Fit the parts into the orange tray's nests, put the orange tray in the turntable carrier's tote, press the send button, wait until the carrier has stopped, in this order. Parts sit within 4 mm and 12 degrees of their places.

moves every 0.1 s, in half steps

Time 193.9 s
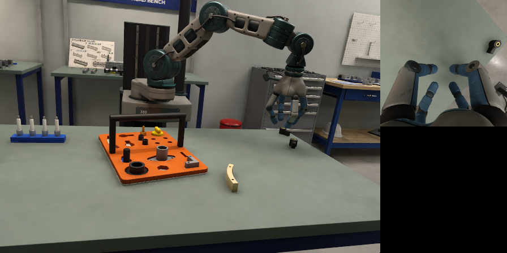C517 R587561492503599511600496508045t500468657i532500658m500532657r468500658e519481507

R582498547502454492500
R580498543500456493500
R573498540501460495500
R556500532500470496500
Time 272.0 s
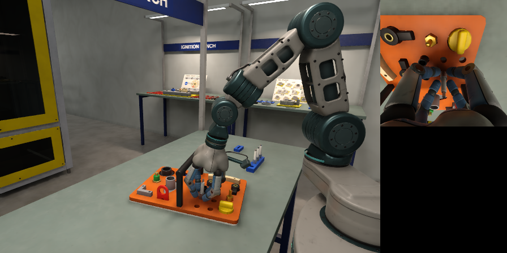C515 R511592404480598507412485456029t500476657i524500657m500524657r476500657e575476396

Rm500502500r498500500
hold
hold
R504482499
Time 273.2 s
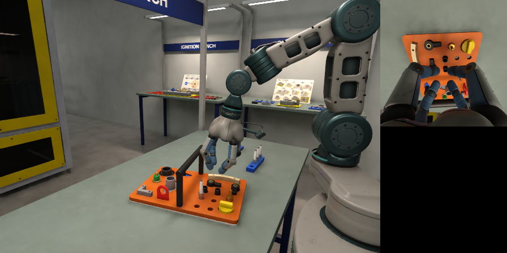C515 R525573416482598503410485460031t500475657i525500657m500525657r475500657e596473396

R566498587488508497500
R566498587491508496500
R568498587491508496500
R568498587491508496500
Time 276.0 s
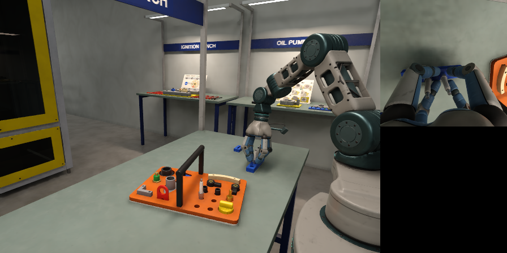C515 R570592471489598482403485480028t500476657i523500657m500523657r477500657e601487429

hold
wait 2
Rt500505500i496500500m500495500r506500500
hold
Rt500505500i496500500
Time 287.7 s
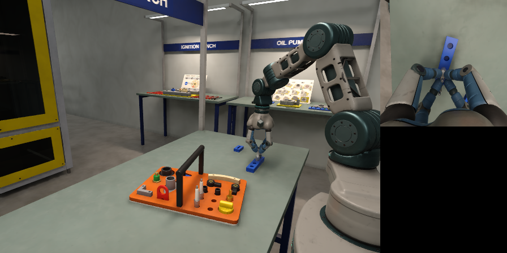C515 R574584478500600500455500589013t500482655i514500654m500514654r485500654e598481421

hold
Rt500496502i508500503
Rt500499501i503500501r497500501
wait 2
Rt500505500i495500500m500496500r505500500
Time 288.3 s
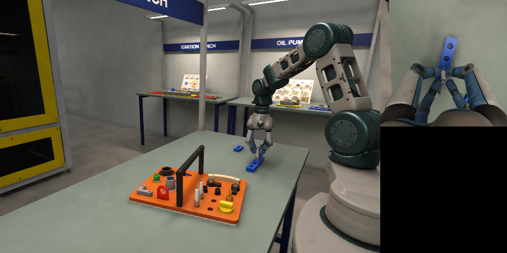C515 R574584478500600500455500589024t500478658i522500658m500521657r478500657e598481421

hold
Rt500505500i495500500
Rt500505500i495500500m500496500r505500500
Rt500505500i495500500m500496500r505500500
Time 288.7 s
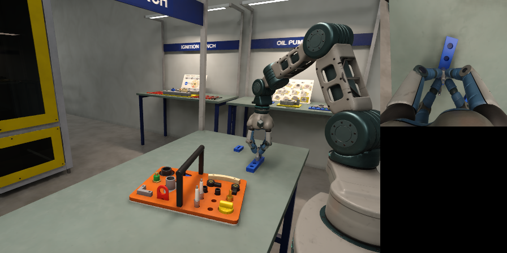C515 R574584478500600500455500589015t500483658i517500658m500517657r483500657e598481421

Rt500505500i495500500m500496500r505500500
Rt500506500i495500500m500496500r505500500
Rt500504500i494500500m500496500r503500500
Rt500505496i492500495m500493496r508500495
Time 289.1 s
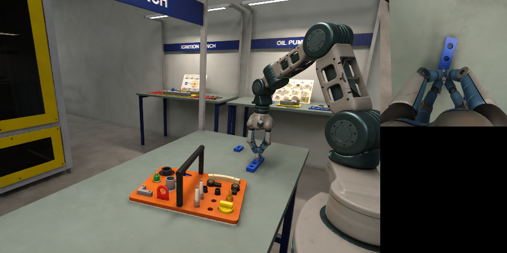C515 R574584478500600500455500589007t500488659i513500659m500515658r486500658e598481421

Rt500510493i484500490m500484491r517500490
Rt500515490i477500484m500478485r523500485
Rt500514492i478500486m500479487
hold
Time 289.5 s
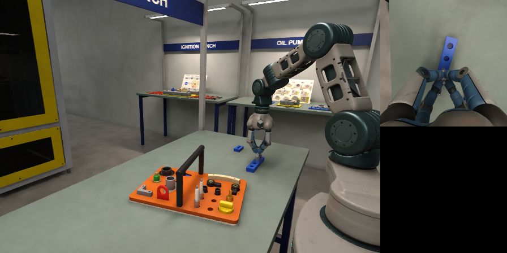C515 R574584478500600500455500589005t500489657i511500657m500513657r488500657e598481421

Ri479500487r521500487
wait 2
R500480500
R500460500
R500440500e515490479
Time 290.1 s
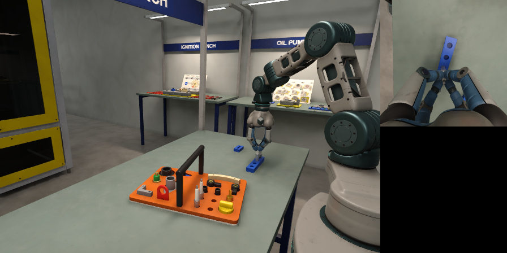C515 R574580478500600500455500589005t500489657i511500657m500513657r488500657e599480419

R497432495
R485444476500504500500
R467466456500506500500
R449484429498508500500
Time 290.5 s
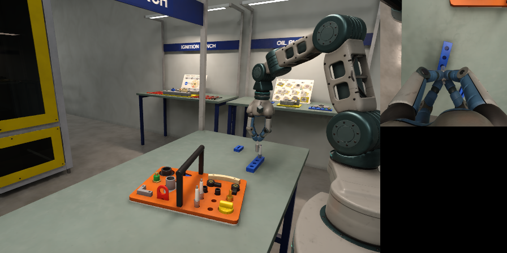C515 R572570475500600501456499590004t500489657i511500657m500513657r488500657e601477413

R439490410498508500500
R432492402500510500500
R431494400500510500500
R431494400498510500500
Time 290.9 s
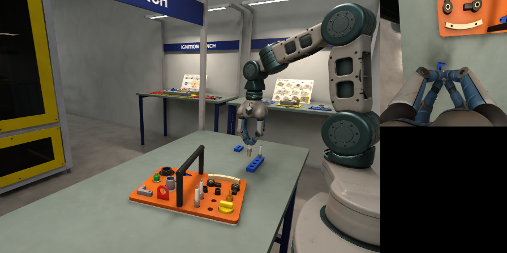C515 R557567454500600501463499593004t500489657i511500657m500513657r488500657e599474402

R431494400498510500500
R431494400498512500500
R431494398498512502500
R431492400498510502500
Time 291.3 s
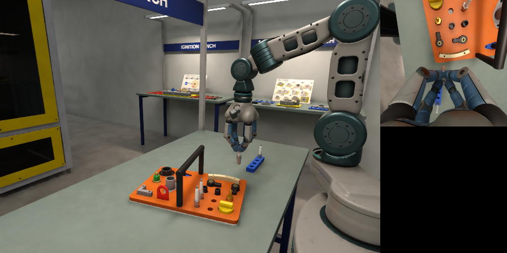C515 R543566433500600501471499596004t500489657i511500657m500513657r488500657e598473396

R431492400498510502500
R431494400498510500500
R432496402498510500500
R438502412498510500500
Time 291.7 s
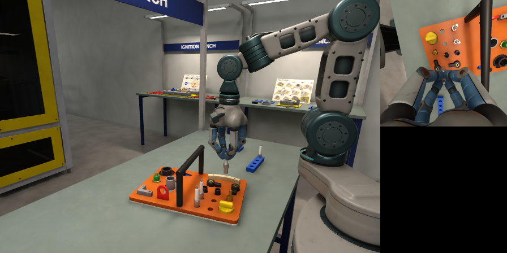C515 R528565413500600501478499598004t500489657i511500657m500513657r488500657e593473394

R448514424498508502500
R466538451e461502508
R485556476500502502500t500512493i479501487m499479487r521501487
R497554495
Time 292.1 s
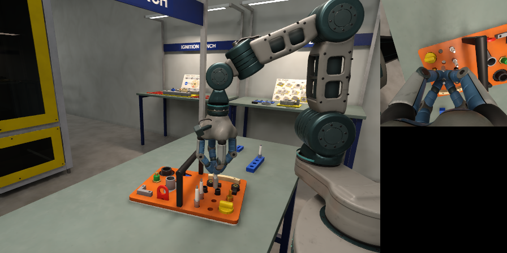C515 R521572401500600500482500598004t500489657i511500657m500513657r488500657e584473395

R498542500
R500522500
R502506502
R502500502500500500500
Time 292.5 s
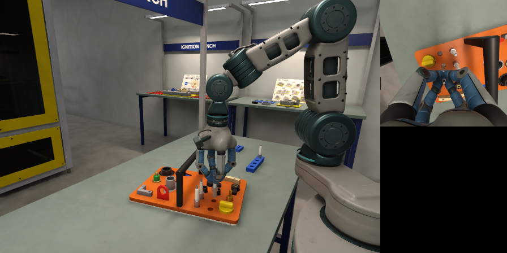C515 R520577401500600500482500598004t500489656i511500657m500513657r488500657e581473396

hold
hold
hold
R500512498502500502500
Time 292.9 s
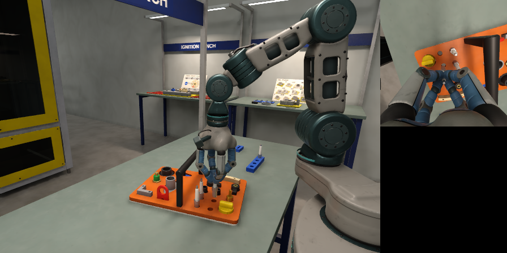C515 R520577401500600500482500598004t500489656i511500657m500513657r488500657e581473396

R498522498503500503500
R498520498
R498510500502500500500
R502506500
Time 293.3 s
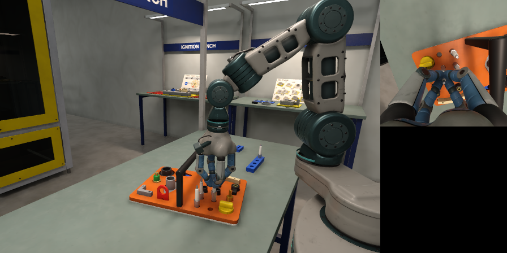C515 R520581401499600502482498598004t500489656i511500657m500513657r488500657e579474395

R502506500
R500512500
R498516500
R500512500
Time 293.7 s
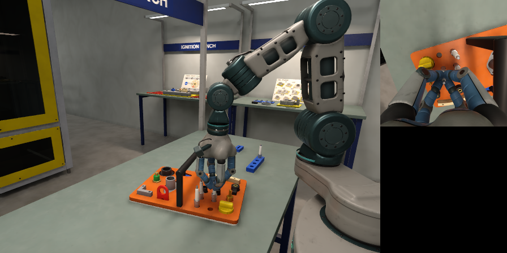C515 R520583401499600502482498598004t500489656i511500657m500513657r488500657e578474395

hold
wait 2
Rt500509495i484501490m499484490r517501490
Rt500503499i494500497m500494497r506500497
Rt500499500i501500500m500501500r499500500
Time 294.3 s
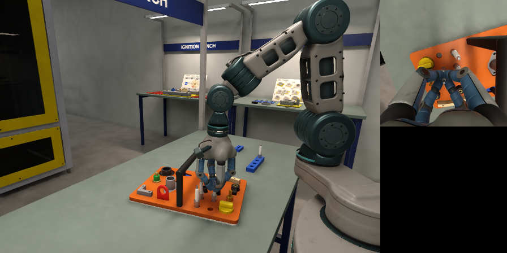C515 R520584401499600502482498598007t500488657i512500657m500514657r487500657e577474395

Rt500497500i503500500m500503500r497500500
Rt500495500i505500500m500505500r495500500
Rt500490500i510500500m500510500r491500500
Rm500508500
Ri506500500m500504500r495500500
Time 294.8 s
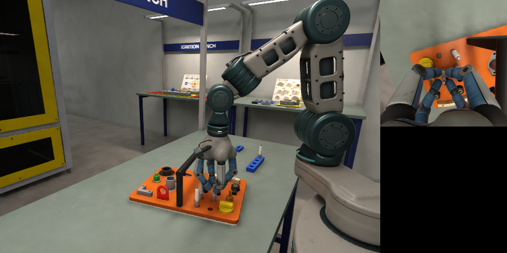C515 R520584401499600502482498598023t500479657i520500657m500522657r479500657e577474395

hold
hold
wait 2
R500482500
R500462500
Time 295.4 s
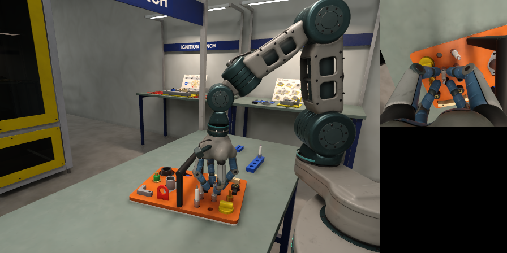C515 R520583401499600502482498598026t500477657i523500657m500522657r478500657e578474395

R500446500
R500440500
R503448505
R508462512500498500500
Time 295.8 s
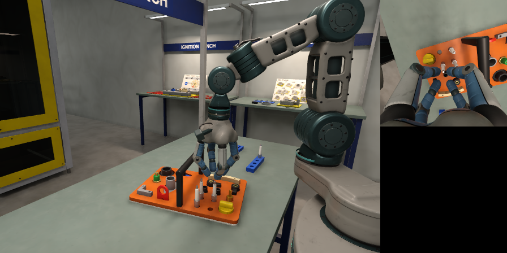C515 R520571401498600502482497598026t500477657i523500657m500522657r478500657e585473395

R524480536500496498500
R541492561500494498500
R554498578500492500500
R558500585500492500500
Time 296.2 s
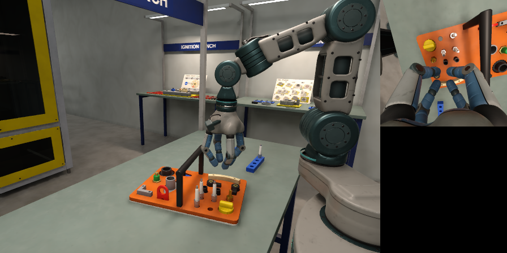C515 R527569410499600502479498598026t500477657i523500657m500522657r478500657e592473395

R561500590500492498500
R561498590500492498500
R562498588500492500500
R562498588500492500500
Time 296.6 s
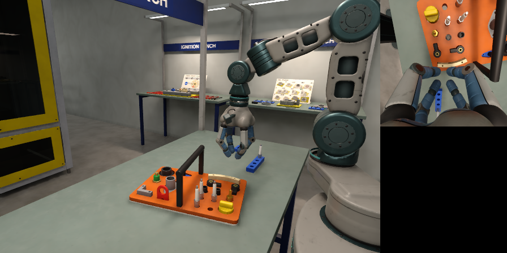C515 R541568431499600501472498596026t500477657i523500657m500522657r478500657e598473396

R561500590500490498500
R560500590500490498500
R560498588500492498500
R562498588500492498500e508508535
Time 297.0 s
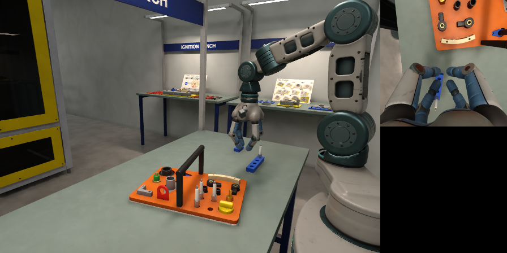C515 R554568449499600500466499594026t500477657i523500657m500522657r478500657e599473400

R561498590500492498500
R561498590500492500500
R560498590502492500500
R560500588502492498500
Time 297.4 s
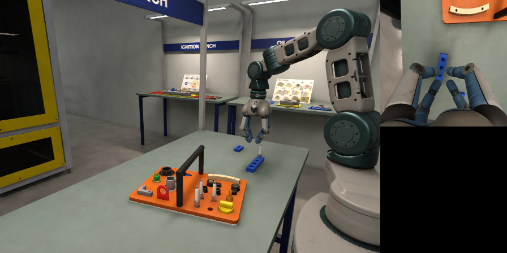C515 R567568468499600500460500592026t500477657i523500657m500522657r478500657e600476410

R557498583502492498500
R550498575500492500500
R538500556
R526500537502498498500
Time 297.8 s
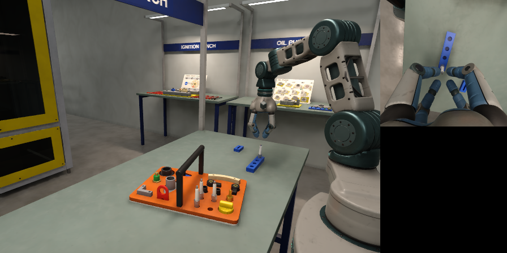C515 R578568483499600499455501589026t500477657i523500657m500522657r478500657e601480419

R511500517502498498500
R503498505
hold
hold
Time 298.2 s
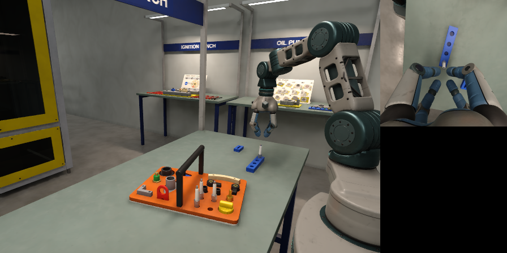C515 R580568486500600500454500589026t500477657i523500657m500522657r478500657e601480420

R498500500
hold
hold
hold
R500514500t500501500i497500499m500498500r503500499
